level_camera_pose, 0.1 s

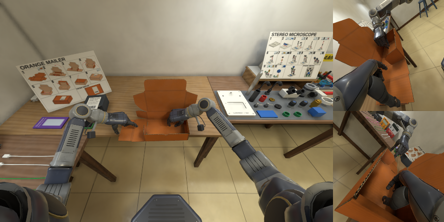R 37 579 410, -20 97 15, -98 -20 -2, 10, tips 15 29 124, 16 65 125, 6 43 75, -10 40 66, -22 39 60. L -219 559 368, 14 98 10, -94 17 -31, 65, tips 15 8 124, 15 -101 124, 6 -43 74, -10 -40 66, -22 -39 59. Base. Head 0 48. Camera 1361, 0 74 67, 100 0 0
R509645352480597515402480498010t500500500i500500500m500500500r500500500l500500500 L445640342514598510406517469065t500500500i500500500m500500500r500500500l500500500 B500500500 E500500

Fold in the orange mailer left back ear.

R509649352480597514402480498026t502484502 L437641346508599510410512459071t500504499i500497499 E501500
